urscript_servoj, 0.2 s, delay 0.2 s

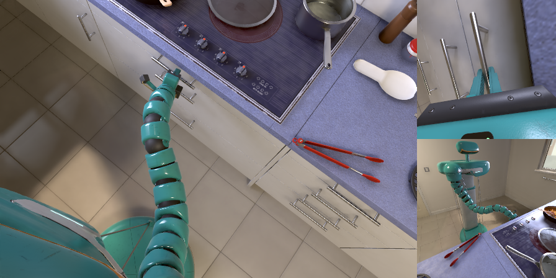R joints -63 11 13 19 -12 -19 -41, 686 303 33, 81 34 -47, 50 0 87, 12. Torso joints 588. Camera 248 -109 1054, 29 15 -94, 61 -79 6
servoj([-1.1019, 0.1959, 0.2270, 0.3259, -0.2152, -0.3350, -0.7167])
rq_move(228)
set_torso([0.588])

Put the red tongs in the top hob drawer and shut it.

servoj([-1.1073, 0.1856, 0.2240, 0.3417, -0.2274, -0.3483, -0.7043])
rq_move(255)
